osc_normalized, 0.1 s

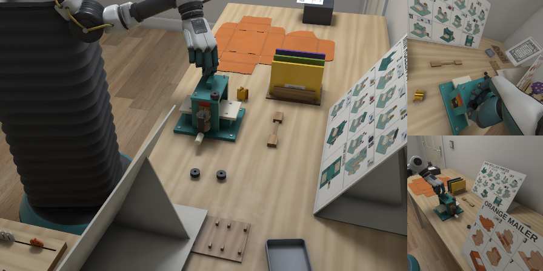R 520 -295 134, -1 1 -100, 37 -93 -1, 15, tips 17 33 124, 24 63 125, 5 63 125, -10 40 64, -21 39 57. Base. Camera 521 -1348 720, -1 79 -61, 100 0 -1

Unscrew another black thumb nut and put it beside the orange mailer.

[-0.003, 0.000, 0.000, 0.000, -0.005, 0.338, 1.00, 0.000, 0.000, 0.000, 0.000, 0.000, 0.000, 0.000, 0.000, 0.000, 0.000, 0.000, -0.007, 0.000, 0.000, 0.000, 0.000, 0.000, 0.000]
